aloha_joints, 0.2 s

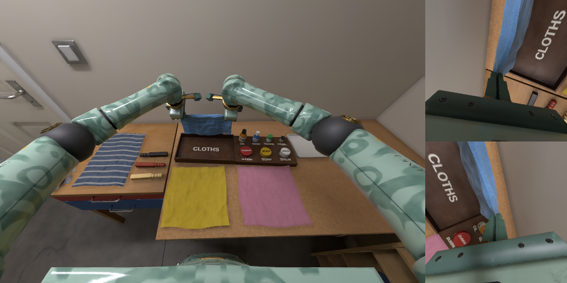R joints 80 12 -77 67 75 -90 -7, 658 -73 179, 48 -2 -87, 87 -3 49, 2. L joints 77 20 -71 69 75 -88 -20, 669 138 177, 48 -2 -88, -88 5 -48, 2. Torso joints 358. Base. Head 0 49. Camera 137 0 592, 66 0 -75, 0 -100 0
[1.343, 0.358, -1.239, 1.208, 1.308, -1.532, -0.358, 0.02, 1.397, 0.213, -1.341, 1.162, 1.301, -1.578, -0.114, 0.02, 0.358, 0.000, 0.000, 0.000, 0.001, 0.848]

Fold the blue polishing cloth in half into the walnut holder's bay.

[1.349, 0.297, -1.230, 1.071, 1.225, -1.409, -0.452, 0.03, 1.401, 0.165, -1.339, 1.030, 1.212, -1.464, -0.209, 0.03, 0.358, 0.000, 0.000, 0.000, 0.001, 0.848]
